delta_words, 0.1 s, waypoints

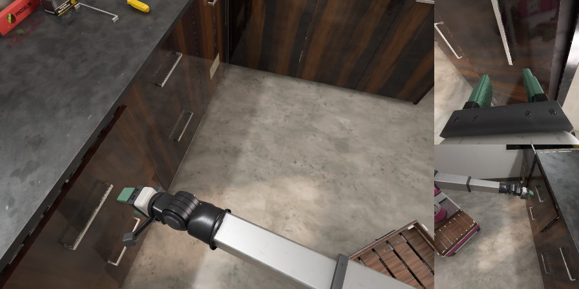R -255 675 246, -83 47 30, -42 -88 23, 58. Camera 950, -3 85 53, 100 4 0

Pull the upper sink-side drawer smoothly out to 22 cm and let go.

R left 29 down 6 near 9 tipaway 3 ccw 3 tipright 1
